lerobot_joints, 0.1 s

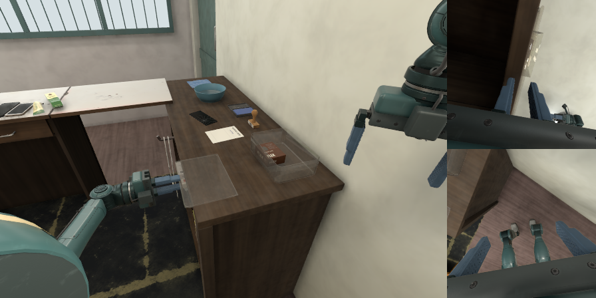R joints 109 22 -89 84 -73 100 -117, 478 -75 251, 0 0 -100, 0 -100 0, 110. L joints 3 33 18 68 122 -72 -6, 491 400 2, 71 -71 0, 0 0 100, 24. Torso joints 360. Camera 108 40 476, 73 37 -57, 45 -89 0
{"right_j1.pos": 109.3, "right_j2.pos": 22.5, "right_j3.pos": -89.2, "right_j4.pos": 84.0, "right_j5.pos": -72.9, "right_j6.pos": 99.8, "right_j7.pos": -117.0, "right_grip.pos": 100, "left_j1.pos": 3.3, "left_j2.pos": 33.2, "left_j3.pos": 18.2, "left_j4.pos": 68.0, "left_j5.pos": 122.1, "left_j6.pos": -71.9, "left_j7.pos": -5.9, "left_grip.pos": 22, "t1.pos": 359.8}

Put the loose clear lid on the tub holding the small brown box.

{"right_j1.pos": 109.3, "right_j2.pos": 22.5, "right_j3.pos": -89.2, "right_j4.pos": 84.0, "right_j5.pos": -72.9, "right_j6.pos": 99.8, "right_j7.pos": -117.0, "right_grip.pos": 100, "left_j1.pos": 3.3, "left_j2.pos": 33.2, "left_j3.pos": 18.2, "left_j4.pos": 68.0, "left_j5.pos": 122.0, "left_j6.pos": -71.9, "left_j7.pos": -5.9, "left_grip.pos": 22, "t1.pos": 359.8}
